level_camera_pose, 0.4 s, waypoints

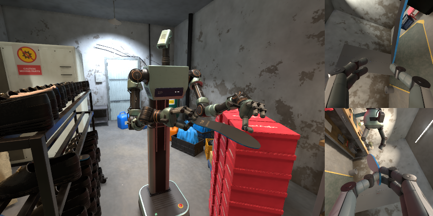R 127 168 558, 85 -8 -52, -15 -98 -10, 0, tips 0 -6 142, 12 9 144, -12 8 144. L 330 161 504, -28 20 -94, -16 95 25, 49, tips 0 34 146, 12 -33 146, -12 -33 147. Camera 407, 0 21 98, 100 0 0
R532542389585492448485402490000t500500500i500500500m500500500 L583540376472520406484595525049t500500500i500500500m500500500

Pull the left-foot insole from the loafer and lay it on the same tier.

R512547397565497424488401494000t500521486i500481490m500480490 L585539384472520406484596525050t500499500
